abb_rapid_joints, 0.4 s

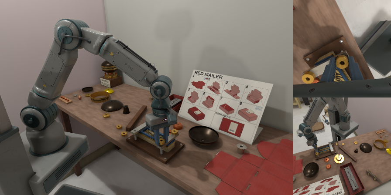R joints 78 28 -7 98 4 54 52, 125 -514 84, 0 0 -100, -67 74 0, 26. Torso joints 376. Base. Camera -451 -653 528, 87 29 -40, 31 -95 -3
MoveAbsJ [77.7,28.3,-6.9,97.9,4.3,53.9,51.6], vmax, fine, tool0;
g_MoveTo 26.5;
Set_torso [375.6];
Set_base [0.0,0.0,0.0];

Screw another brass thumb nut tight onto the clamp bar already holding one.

MoveAbsJ [68.8,29.5,-18.6,97.6,11.0,55.0,100.1], vmax, fine, tool0;
g_MoveTo 0.0;
